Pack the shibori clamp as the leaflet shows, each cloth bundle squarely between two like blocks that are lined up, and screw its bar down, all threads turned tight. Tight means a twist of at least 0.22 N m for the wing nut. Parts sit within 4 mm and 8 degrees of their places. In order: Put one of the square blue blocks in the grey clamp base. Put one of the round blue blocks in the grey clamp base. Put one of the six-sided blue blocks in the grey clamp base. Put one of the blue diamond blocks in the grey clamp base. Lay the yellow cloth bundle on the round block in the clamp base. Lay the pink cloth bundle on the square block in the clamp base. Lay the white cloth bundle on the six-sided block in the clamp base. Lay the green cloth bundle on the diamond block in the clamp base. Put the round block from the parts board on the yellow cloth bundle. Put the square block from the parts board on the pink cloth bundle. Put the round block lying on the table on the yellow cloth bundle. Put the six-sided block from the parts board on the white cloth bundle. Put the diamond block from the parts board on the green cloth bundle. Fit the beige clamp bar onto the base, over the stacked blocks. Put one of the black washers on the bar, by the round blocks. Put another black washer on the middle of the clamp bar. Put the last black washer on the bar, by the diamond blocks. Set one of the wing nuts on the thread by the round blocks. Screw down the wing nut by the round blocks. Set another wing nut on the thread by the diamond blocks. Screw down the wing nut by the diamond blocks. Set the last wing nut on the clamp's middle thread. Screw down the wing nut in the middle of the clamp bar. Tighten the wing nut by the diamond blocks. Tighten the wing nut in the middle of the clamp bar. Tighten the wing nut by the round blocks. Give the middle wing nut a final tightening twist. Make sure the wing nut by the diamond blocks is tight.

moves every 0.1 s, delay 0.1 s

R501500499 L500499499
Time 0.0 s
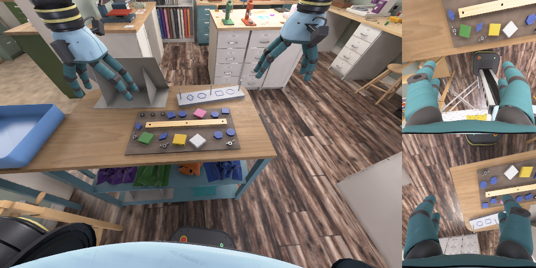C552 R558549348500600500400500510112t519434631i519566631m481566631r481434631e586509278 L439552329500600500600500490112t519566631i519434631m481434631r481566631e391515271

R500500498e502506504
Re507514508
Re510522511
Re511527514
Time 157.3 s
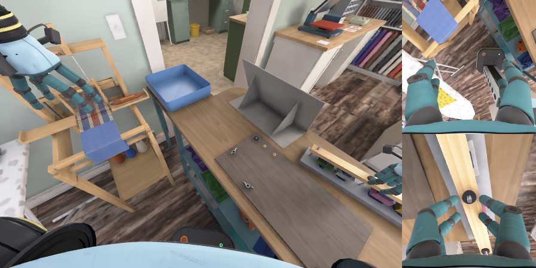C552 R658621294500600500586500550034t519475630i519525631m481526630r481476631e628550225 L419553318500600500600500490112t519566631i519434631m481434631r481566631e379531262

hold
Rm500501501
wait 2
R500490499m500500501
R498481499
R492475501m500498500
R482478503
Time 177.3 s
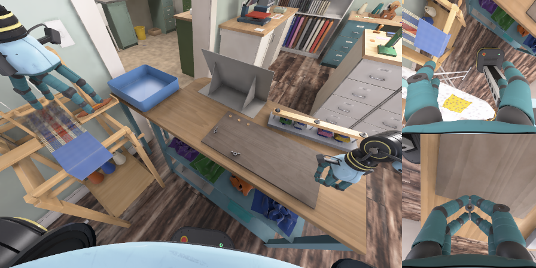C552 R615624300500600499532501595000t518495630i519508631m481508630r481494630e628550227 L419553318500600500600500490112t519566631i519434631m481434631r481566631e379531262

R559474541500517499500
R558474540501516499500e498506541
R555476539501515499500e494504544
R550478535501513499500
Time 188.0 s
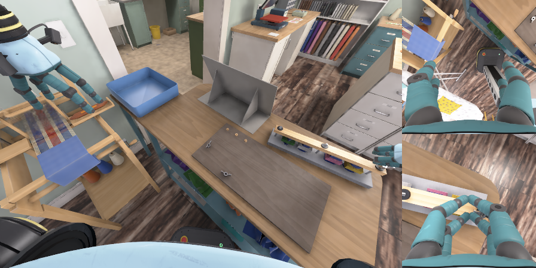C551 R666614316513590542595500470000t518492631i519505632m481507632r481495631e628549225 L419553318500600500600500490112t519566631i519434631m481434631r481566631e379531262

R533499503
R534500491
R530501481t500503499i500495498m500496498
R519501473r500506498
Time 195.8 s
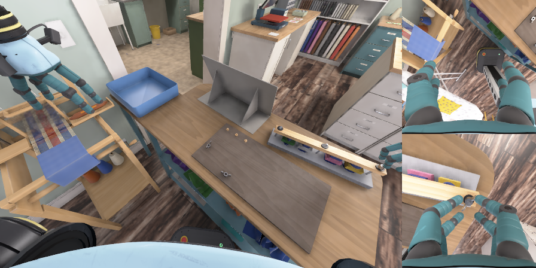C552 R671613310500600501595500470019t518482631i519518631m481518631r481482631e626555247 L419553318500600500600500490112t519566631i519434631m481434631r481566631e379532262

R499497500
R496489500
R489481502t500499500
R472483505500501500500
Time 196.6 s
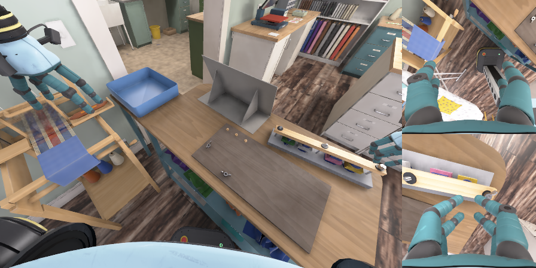C552 R660608313501600500595499469018t519483631i519517631m481517631r481483631e627554242 L419553318500600500600500490112t519566631i519434631m481434631r481566631e379532262

R414511517500504501500e501499502
R413512517500504502500e498502510
R413512517500504502500
R413512517500504502500
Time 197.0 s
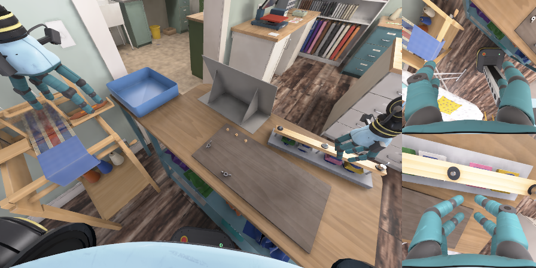C552 R630612319502600500593499464018t519483631i519517631m481517631r481483631e627554241 L419553318500600500600500490112t519566631i519434631m481434631r481566631e379532262

R414512517500504501500
R414512517500504501500
R414512517500504501500
R414512517500504501500
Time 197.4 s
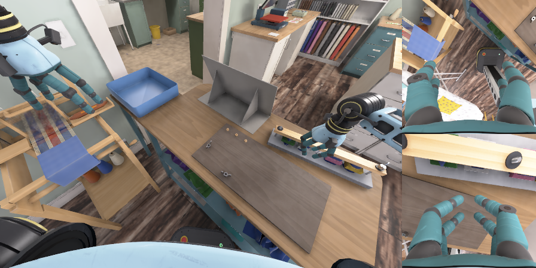C552 R603616324501600500592499460018t518483631i519517631m481517631r481483631e625557250 L419553318500600500600500490112t519566631i519434631m481434631r481566631e379532262

R415512517501505501500e477513547
R415512517501505501500
R415511518501504501500
R415511518501504501500
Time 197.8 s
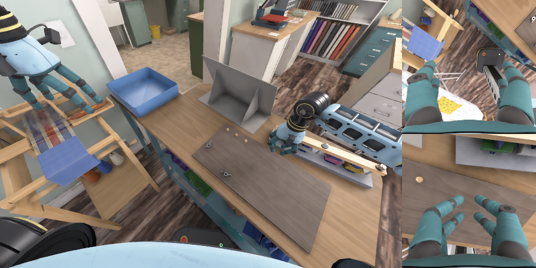C552 R580620329501600500590499456018t518483631i519517631m481517631r481483631e619562264 L419553318500600500600500490112t519566631i519434631m481434631r481566631e379532262

R415511517500504501500
R416511517500504501500
R416511517501504501500
R416511517
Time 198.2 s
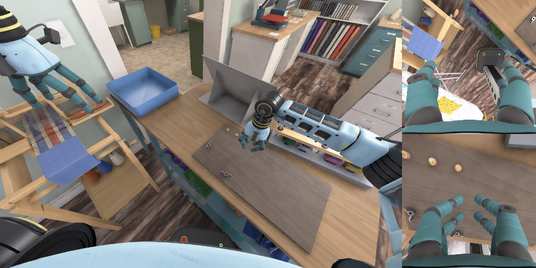C552 R549624336501600499588499452018t518483631i519517631m481517631r481483631e605566280 L419553318500600500600500490112t519566631i519434631m481434631r481566631e379532262

R417511517501503500500
R423510516501503500500
R431509514
R444508511501502501500
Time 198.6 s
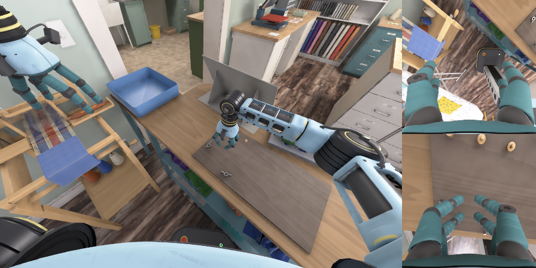C552 R524628341501600499586498449018t518483631i519517631m481517631r481483631e585569292 L419553318500600500600500490112t519566631i519434631m481434631r481566631e380532261

R456506508
R473503505
hold
hold
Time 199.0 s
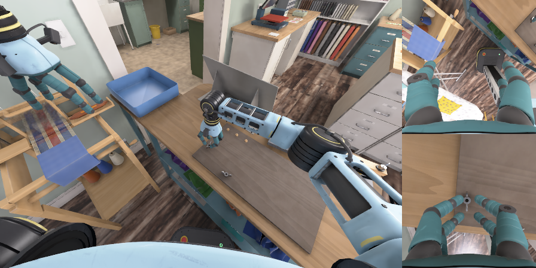C552 R510629344501600499585499448018t518483631i519517631m481517631r481483631e570570295 L419553318500600500600500490112t519566631i519434631m481434631r481566631e380531261

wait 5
R502500499
hold
hold
hold
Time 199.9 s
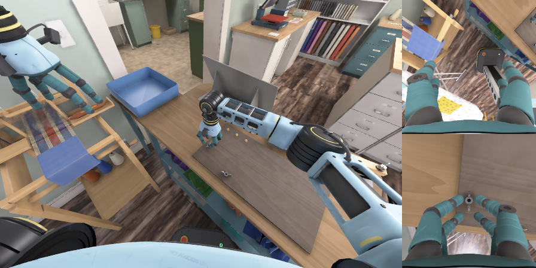C552 R509630344500600500585500448018t518483631i519517631m481517631r481483631e569570296 L419553318500600500600500490112t519566631i519434631m481434631r481566631e380532261

R502506499501502500500
R502512499
R502516499
R502517499500501500500t500505500i500495500m500496500r500505500
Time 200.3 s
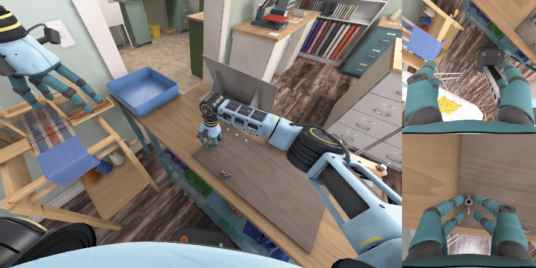C552 R510632344500600500584500446018t518483631i519517631m481517631r481483631e569571295 L419553318500600500600500490112t519566631i519434631m481434631r481566631e380532261

R501513499
R500509499t500505500i500495500m500495500r500505500
Rt500505500i500495500m500495500r500505500
Rt500505500i500495500m500495500r500505500
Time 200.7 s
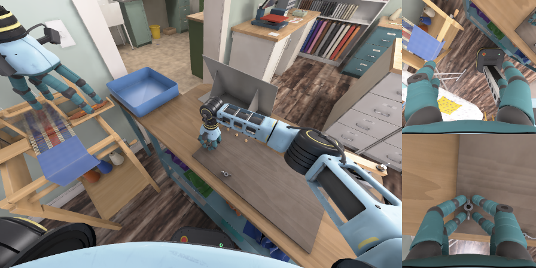C552 R510636344500600500584500446008t518488631i519513631m481513631r481488631e568573295 L419553318500600500600500490112t519566631i519434631m481434631r481566631e380531261

Rt500505500i500495500m500495500r500505500
Rt500505500i500495500m500495500r500505500
Rt500500499i500500499m500498500r500501500
Rt500509495i500485493m500487494r500514493
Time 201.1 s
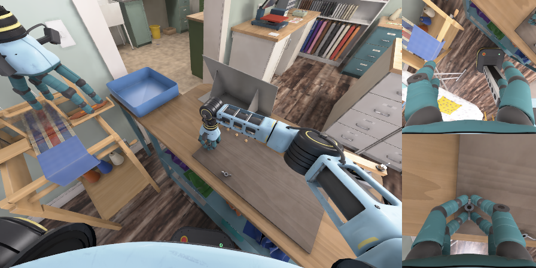C552 R510636344500600500584500446001t518492632i519509632m481509632r481491632e568573295 L419553318500600500600500490112t519566631i519434631m481434631r481566631e380532262

R503494498t500518489i500472483m500474484r500526483
R505484498t500524485i500464475m500466475r500535475
R514476494500499500500i500466475r500533476
R528475490500497500500
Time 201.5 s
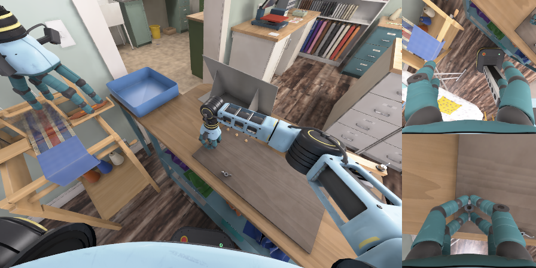C552 R510634344500600500584500446000t518494630i519507631m481507630r481493630e569572295 L419553318500600500600500490112t519566631i519434631m481434631r481566631e380531261

R545477486500494500500t500522487
R561480483500492500500
R571481484500490500500
R577482486499489500500
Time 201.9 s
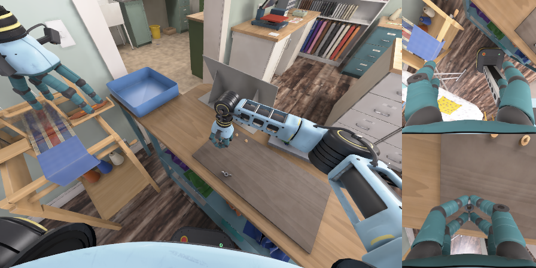C552 R521628341500600501587500450000t518494630i519507631m481507630r481493630e582570293 L419553318500600500600500490112t519566631i519434631m481434631r481566631e380531261

R579481491499488500500
R580482496499487499500
R580481502499486499500
R580481507499486499500
